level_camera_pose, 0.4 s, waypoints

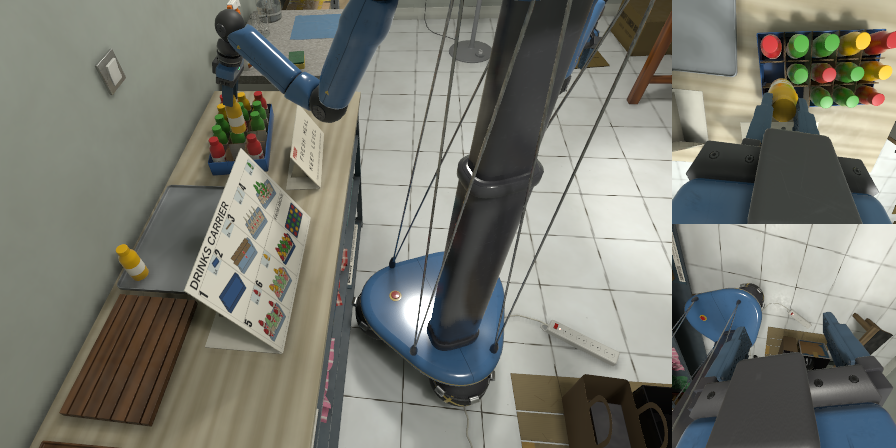R 685 787 1272, 0 100 0, 97 0 25, 94. L -362 708 1104, -26 97 5, 18 0 98, 29. Base. Camera 1761, -5 76 65, 100 7 0
R671697568500600500597500525094 L409677526474597505518500598029 B500500500

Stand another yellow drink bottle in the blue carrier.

L418677536475597506521500598024
